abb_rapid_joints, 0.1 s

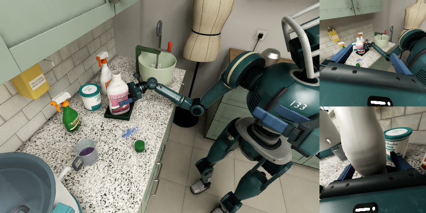R joints 20 13 43 87 -125 54 -56, 575 -516 107, 99 0 -17, 0 -100 0, 97. L joints 59 29 -8 121 -70 78 -23, 348 72 457, 2 -99 -16, -95 3 -30, 110. Torso joints 467. Camera 757 191 744, -39 -60 -69, -87 48 8
T_ROB_R: MoveAbsJ [20.2,12.8,42.6,87.2,-124.6,54.0,-55.7], vmax, fine, tool0;
T_ROB_R: g_MoveTo 97.2;
T_ROB_L: MoveAbsJ [59.3,29.0,-8.1,120.6,-69.7,78.2,-23.2], vmax, fine, tool0;
T_ROB_L: g_MoveTo 110.0;
Set_torso [467.1];

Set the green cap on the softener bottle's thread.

T_ROB_R: MoveAbsJ [20.1,12.8,42.6,87.3,-124.6,54.1,-55.6], vmax, fine, tool0;
T_ROB_R: g_MoveTo 100.5;
